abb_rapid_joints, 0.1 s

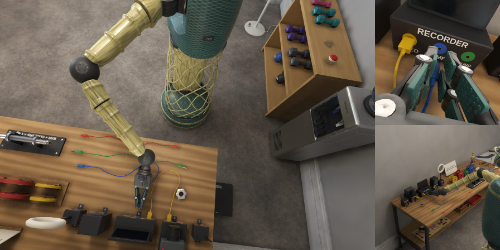R joints 76 48 74 84 1 45 105, 984 -385 65, 89 -18 -42, -20 -98 0, 13. Torso joints 742. Base. Camera 963 -250 1055, -36 13 -92, 8 99 11
MoveAbsJ [75.7,48.2,73.8,84.5,1.3,45.4,104.8], vmax, fine, tool0;
g_MoveTo 13.0;
Set_torso [742.3];
Set_base [0.0,0.0,0.0];

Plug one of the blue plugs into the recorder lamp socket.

MoveAbsJ [76.4,47.2,73.5,81.8,3.1,42.9,103.7], vmax, fine, tool0;
g_MoveTo 6.4;
Set_base [-0.1,0.0,0.0];
